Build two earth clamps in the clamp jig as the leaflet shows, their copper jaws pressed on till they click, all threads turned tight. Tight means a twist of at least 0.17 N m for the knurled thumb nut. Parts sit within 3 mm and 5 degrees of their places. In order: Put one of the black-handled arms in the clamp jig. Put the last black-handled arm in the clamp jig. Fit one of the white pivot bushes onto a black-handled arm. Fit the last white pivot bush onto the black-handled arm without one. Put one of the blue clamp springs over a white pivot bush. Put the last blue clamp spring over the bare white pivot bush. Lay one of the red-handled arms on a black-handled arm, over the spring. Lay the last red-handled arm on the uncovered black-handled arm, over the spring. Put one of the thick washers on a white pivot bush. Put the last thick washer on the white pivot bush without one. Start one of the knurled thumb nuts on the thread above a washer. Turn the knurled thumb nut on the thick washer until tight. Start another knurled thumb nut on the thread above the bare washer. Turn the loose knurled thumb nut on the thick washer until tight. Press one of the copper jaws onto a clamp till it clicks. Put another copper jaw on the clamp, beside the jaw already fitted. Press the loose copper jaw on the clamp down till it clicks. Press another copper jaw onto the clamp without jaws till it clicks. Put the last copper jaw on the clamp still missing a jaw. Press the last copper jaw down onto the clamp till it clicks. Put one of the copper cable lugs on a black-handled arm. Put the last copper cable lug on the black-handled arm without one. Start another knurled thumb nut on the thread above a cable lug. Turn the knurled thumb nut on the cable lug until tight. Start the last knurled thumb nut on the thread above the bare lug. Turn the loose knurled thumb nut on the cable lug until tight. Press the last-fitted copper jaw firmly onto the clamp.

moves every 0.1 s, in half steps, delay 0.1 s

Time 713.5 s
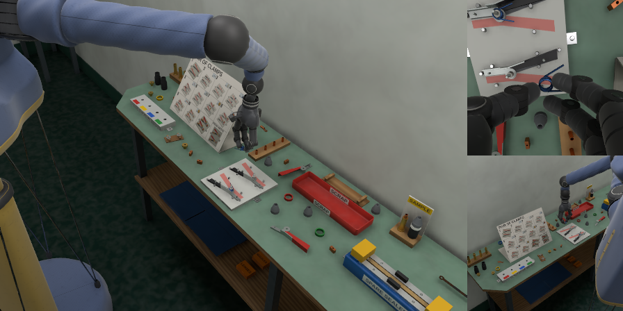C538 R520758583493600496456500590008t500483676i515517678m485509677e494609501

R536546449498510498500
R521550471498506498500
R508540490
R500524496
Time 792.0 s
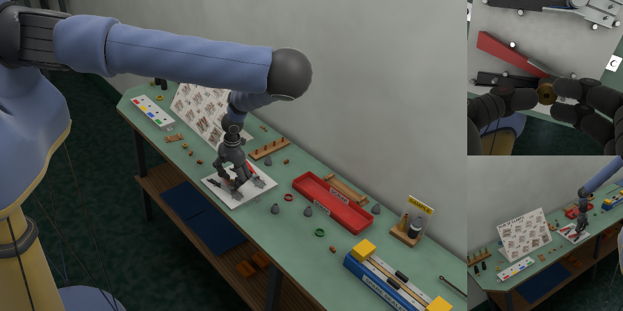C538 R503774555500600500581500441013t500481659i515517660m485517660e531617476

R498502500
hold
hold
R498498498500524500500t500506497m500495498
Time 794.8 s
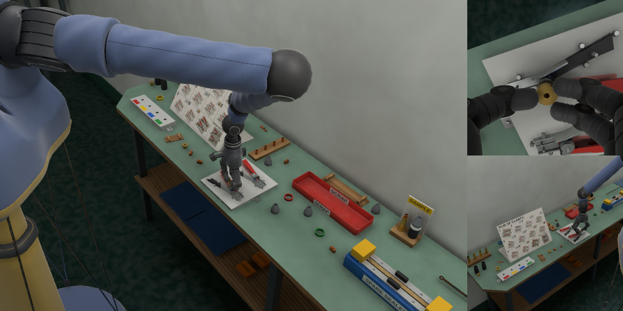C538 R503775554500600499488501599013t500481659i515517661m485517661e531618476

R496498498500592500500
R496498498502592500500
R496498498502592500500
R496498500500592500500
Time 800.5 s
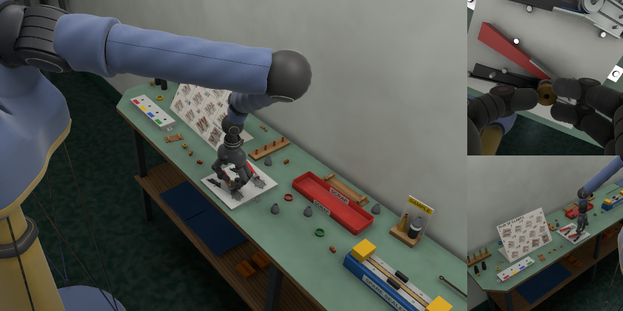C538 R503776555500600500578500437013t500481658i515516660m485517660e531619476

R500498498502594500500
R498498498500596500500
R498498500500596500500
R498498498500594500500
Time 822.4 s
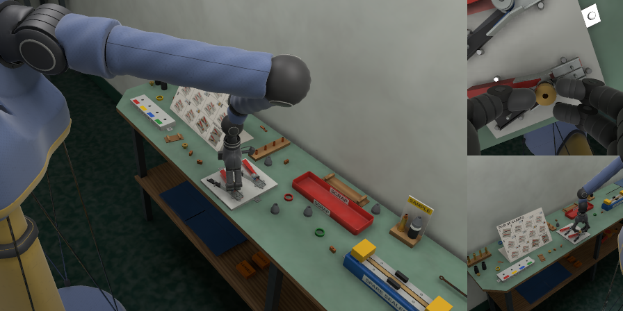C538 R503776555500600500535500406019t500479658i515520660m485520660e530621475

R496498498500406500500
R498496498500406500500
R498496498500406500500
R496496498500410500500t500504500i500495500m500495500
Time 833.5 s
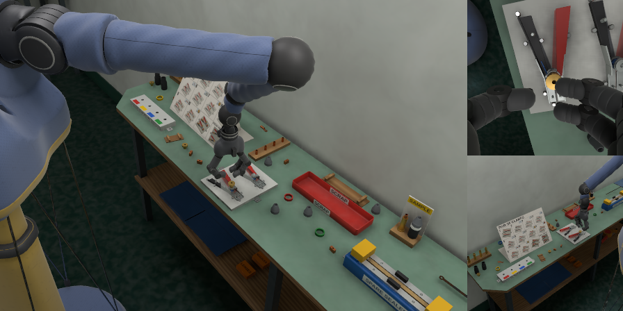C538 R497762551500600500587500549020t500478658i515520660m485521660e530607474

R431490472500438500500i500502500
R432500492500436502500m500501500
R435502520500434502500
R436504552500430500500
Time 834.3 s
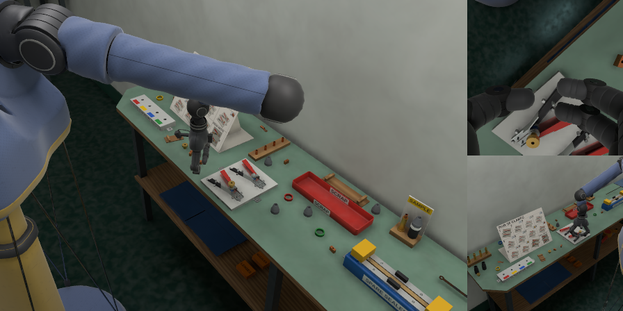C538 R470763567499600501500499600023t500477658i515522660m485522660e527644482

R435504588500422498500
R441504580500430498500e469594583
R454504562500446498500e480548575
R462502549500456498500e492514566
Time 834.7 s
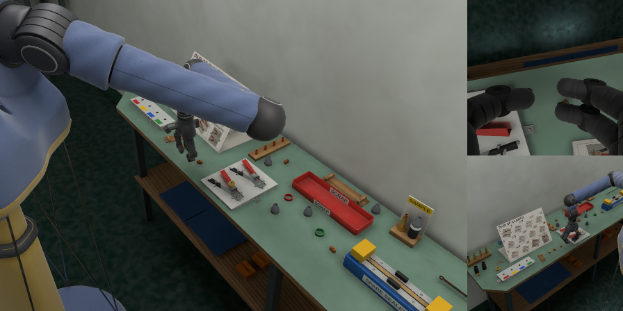C538 R458765585499600500450499587023t500477658i515522660m485522660e521664500

R465500543500460500500e494502564
R464500549500456500500e494500568
R458502557500448500500e491500578
R456502562500444500500e485500583
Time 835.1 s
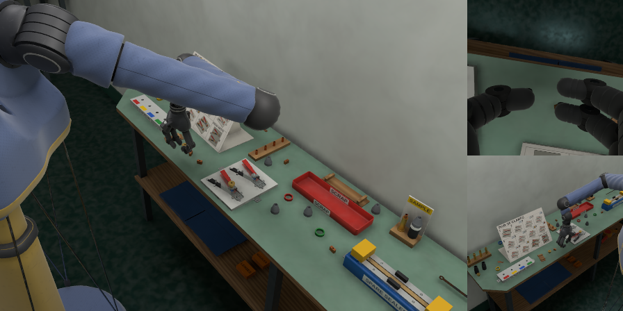C538 R451766594499600500426499567023t500477658i515522660m485522660e520665512

R462502569500438500500e483500581
R473502581502426500500e479500581
R491502582502422500500e480500567
R511500578500424500500e486498551
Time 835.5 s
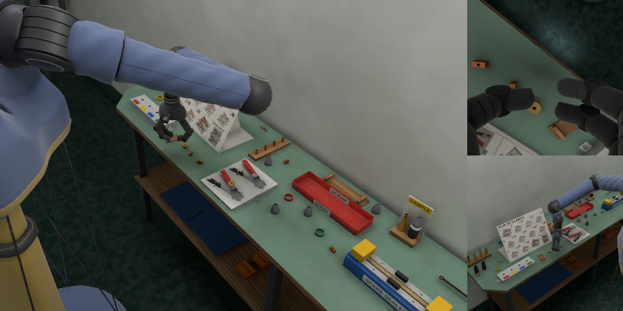C538 R444767614499600499401499514023t500477658i515522660m485522660e514665535

R524498563500434500500e495482538
R530498549502448500500e505460532
R527498533502464500500e509458522
R519496521502476500500e506470514
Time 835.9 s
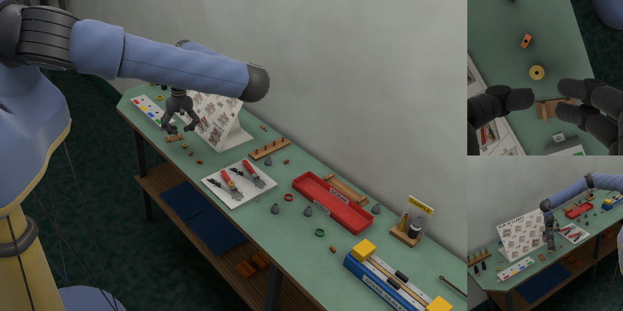C538 R451768626499600499404499473023t500477658i515522660m485522660e514659543

R508496510502488498500e504484506
hold
R498496498500500500500
R498496498
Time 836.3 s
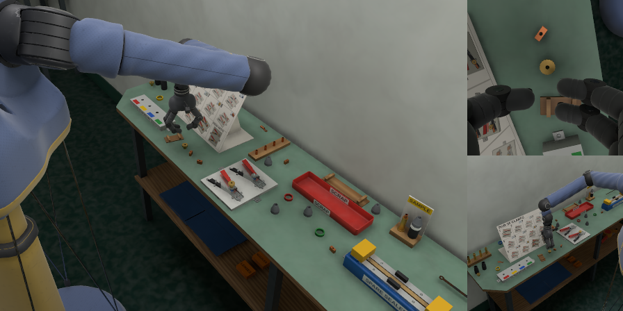C538 R452768627500600499405499468023t500477658i515522660m485522660e515657544

hold
R498502498
R498508494e504494498
R500520488e506488498
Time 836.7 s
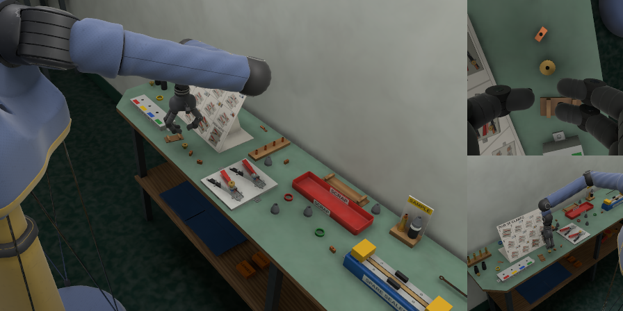C538 R452769627499600499405499468023t500477658i515522660m485522660e515656544

R501534484e504496494
R501544482502500500500e502508488
R501546484
R502540488
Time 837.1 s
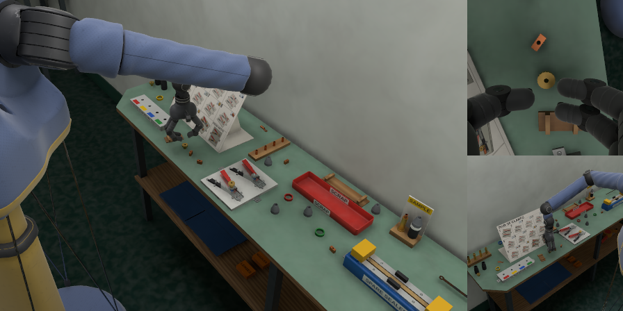C538 R453778623500600500405499468023t500477658i515522660m485522660e515657543

R500530494
R498518498
R496512498
R496506498500498498500
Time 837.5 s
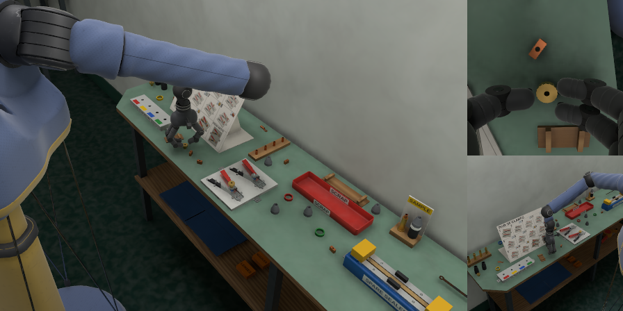C538 R453784623499600500405499468023t500477658i515522660m485522660e514660542

R498502498
R498500498
hold
hold
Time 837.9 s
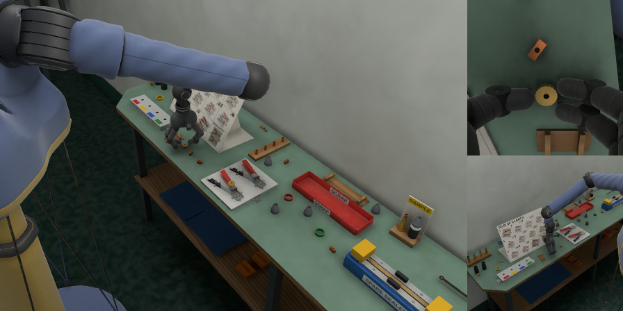C538 R453785623500600500406500467023t500477658i515522660m485522660e514660543

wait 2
R496498500t500504500i500496500m500496500
Rt500505500i500495500m500495500
R498496500i500495500m500495500
Rt500503500i500495500m500495500
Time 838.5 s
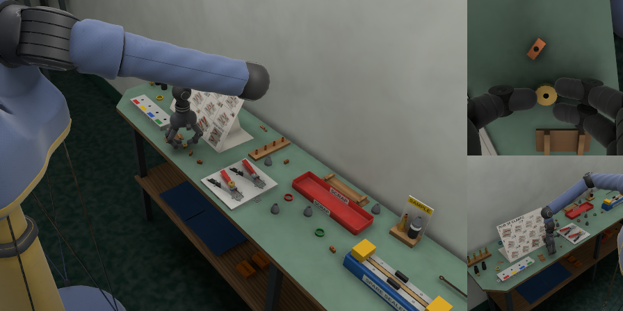C538 R453785623500600500406500467014t500481658i515518660m485518660e514660543

Rt500498500i500499500m500495500
Ri500500499m500495500
Rt500501499i500498499m500499499
Rt500504498i500496498m500499498
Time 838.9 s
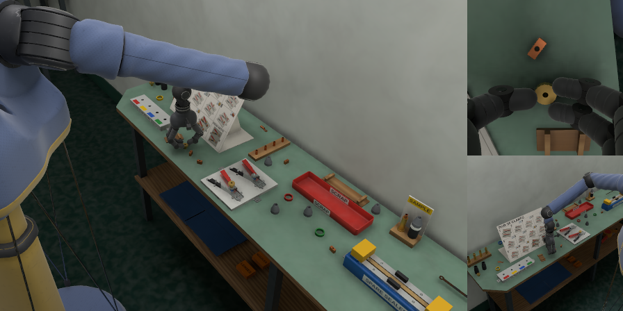C538 R453785623500600500406500467013t500480658i515517660m485514660e514660543

Rt500503499i500497499m500500499
hold
Ri500496499
Rt500503499
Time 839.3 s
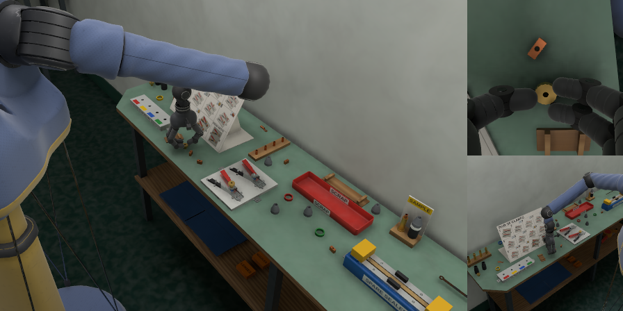C538 R453785623500600500406500467013t500480658i515517660m485514659e514660543

hold
R498496498i500496498
R498490498
R498478498
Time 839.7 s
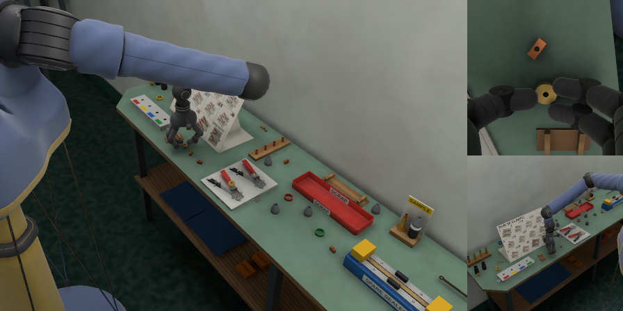C538 R453784623500600500406500467013t500480659i515517661m485514659e514660543

R502458496500498500500t500504498
R508444492500492500500
R527448479500476500500i500495497m500498499
R549462462500458500500
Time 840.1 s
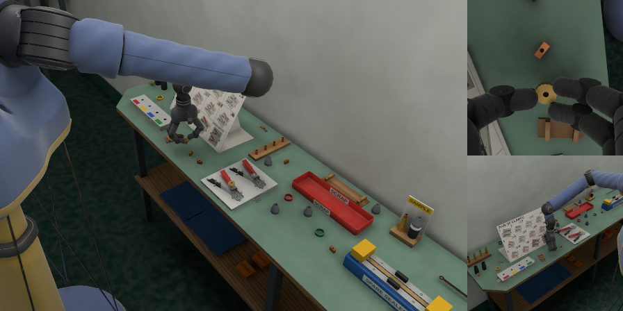C538 R456774621500600500409500459013t500481659i515517661m485514660e518654539

R570476448500442500500i500494497
R582482439500430502500t500505498
R588484435498426502500i500493497m500497499e533446419
R588482435500426500500
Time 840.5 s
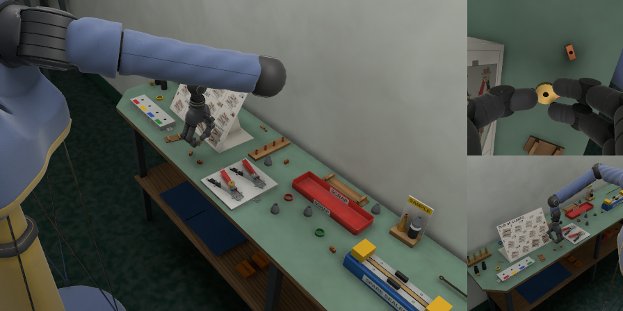C538 R474770608500600500440500420013t500481659i515517661m485514660e525644522

R584482437500426500500
R584484439500426500500m500498499
R586484439500428500500
R586484437500428500500
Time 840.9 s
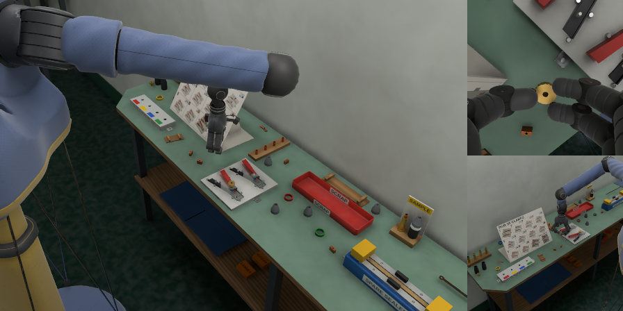C538 R494767595499600500492500400013t500480659i515517661m485514660e530633505

R586482435500426500500
R584482437500426500500
R584484437500428500500
R576488443500434500500
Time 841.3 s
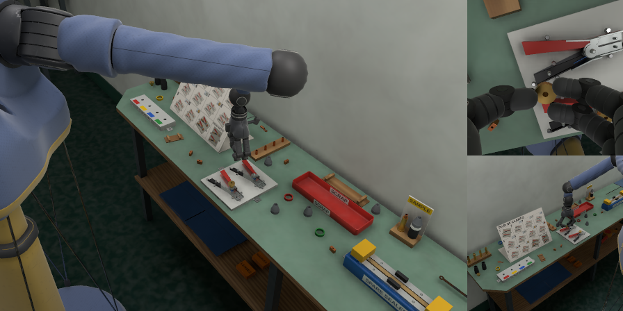C538 R511765583499600500541500409013t500480659i515517661m485514660e531626492

R566494452500442498500
R549514464500458498500
R531532477500474500500
R512532488500486500500
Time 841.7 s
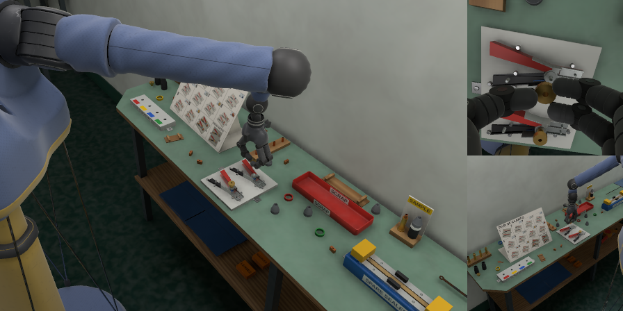C538 R525768573499600500573500432013t500480659i515517661m485514660e531621483

R500522496
hold
R498498498
R498496498
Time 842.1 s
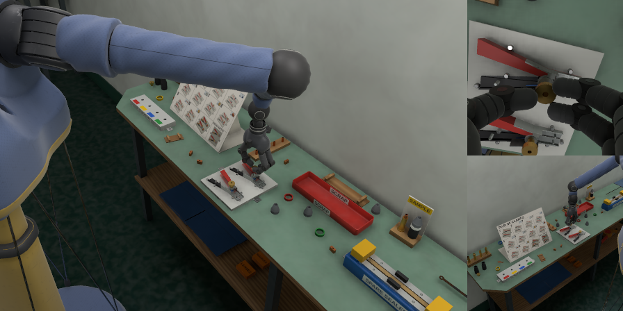C538 R525771573499600500575500434013t500480659i515517661m485514660e531622484

hold
hold
R498500498
R496502498
R496502498
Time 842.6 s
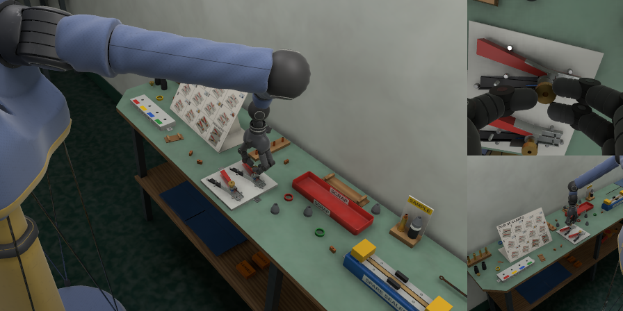C538 R525772572499600500575500433013t500480659i515517661m485514660e531622484

R496502498
hold
R498498498
R498498498
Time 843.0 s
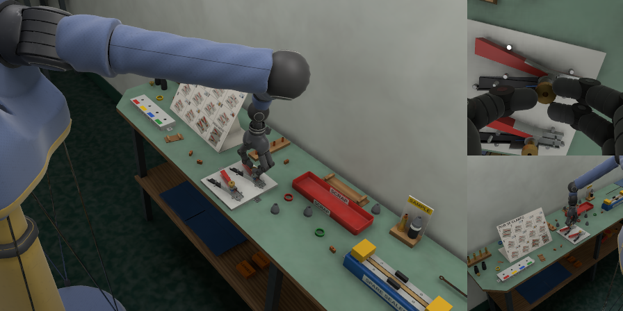C538 R525773572499600500575500433013t500480659i515517661m485514660e531623484

Rt500506497m500499500
hold
hold
R498500498
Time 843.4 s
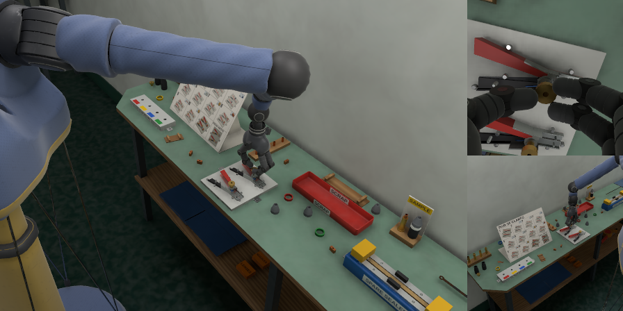C538 R525773572499600500575500433012t500481659i515517661m485514660e531623484

R498502498
R496504500
R496506500
R498504498
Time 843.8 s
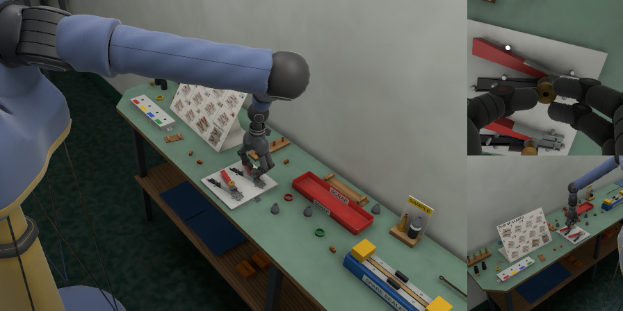C538 R525774572499600500575500433012t500481659i515517661m485514660e531623485

R498500498
R498500498
hold
hold
R498500500500524500500t500506496i500492496m500497499
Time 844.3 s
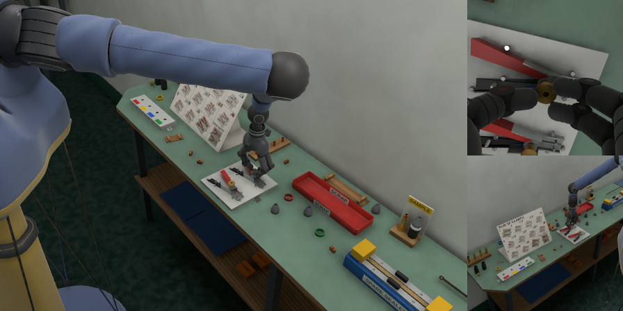C538 R525775572500600500575500433012t500481659i515517661m485514660e531623485

R498500500500550500500t500507496
R496500500500572500500
R496500500500586500500
R498500500502592498500
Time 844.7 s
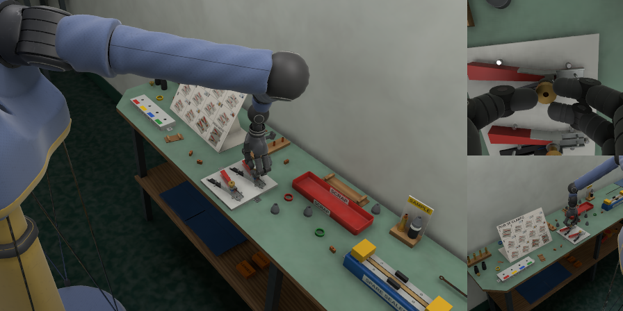C538 R525775573499600500533500406012t500481659i515517661m485514660e531624485

R498500500502594498500
R498500498500594500500e500502508
R498500500500592500500
R498500500500594500500
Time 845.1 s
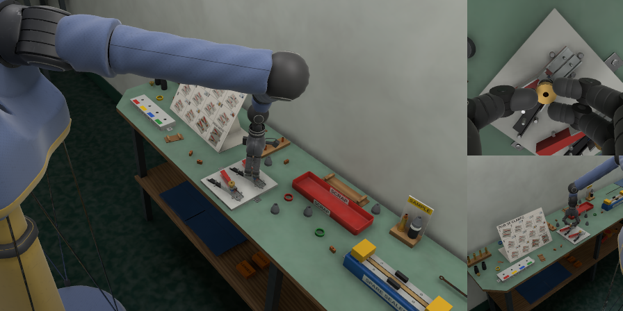C538 R525775573500600500464500407012t500481659i515517661m485514660e531623485

R498498498500594500500
R498500498500592500500
R498500498500592500500
R498498498500592500500
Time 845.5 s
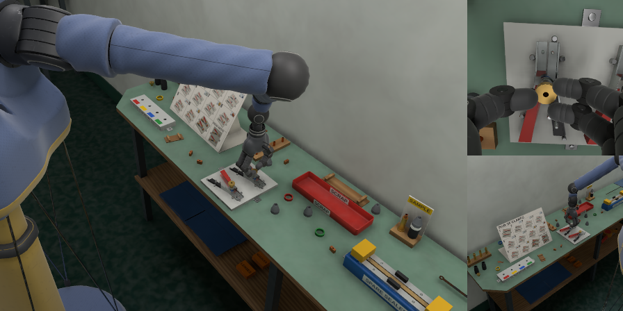C538 R525775573500600500412500453012t500481659i515517661m485514660e531624485

R498500498500592500500
R500500498500592498500
R498500498500592498500
R498500498502592500500
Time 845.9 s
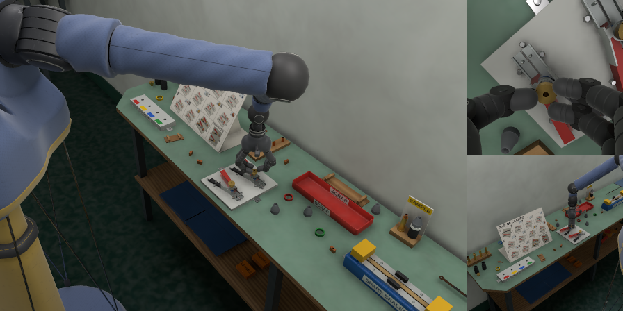C538 R526775573501600500403501522012t500481659i515517661m485514660e531625485

R498500498502592500500
R498500496500592500500e500502508
R498500498500592500500
R498500498500592500500
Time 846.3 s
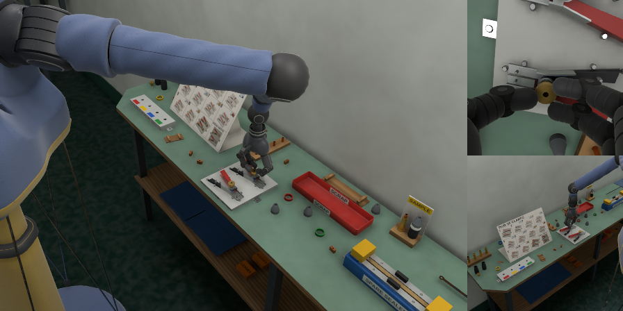C538 R526775572500600500434500575012t500481659i515517661m485514660e531624485

R498500498500592500500
R498500498500592500500
R498500498500592500500
R496500498500592500500
